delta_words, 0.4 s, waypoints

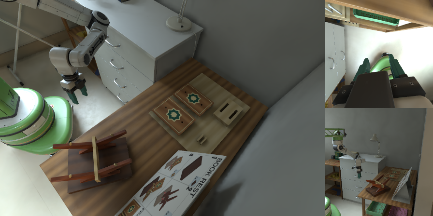R -353 703 505, 4 98 -17, -40 -14 -91, 57. Base. Camera 776, 7 83 55, 100 -9 0

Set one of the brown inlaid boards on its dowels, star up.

R right 102 up 2 away 11 tipnear 21 ccw 14 tipright 3 open 9 B500500500
